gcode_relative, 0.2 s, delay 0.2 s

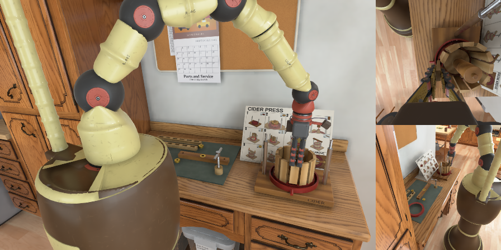R 517 -446 176, 0 1 -100, 99 15 0, 11. Base. Camera -343 -541 699, 76 52 -39, 53 -84 -9

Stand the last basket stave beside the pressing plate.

G91 G1 X0.0 Y0.3 Z0.1 A0.0 B0.0 C0.0 S7.3
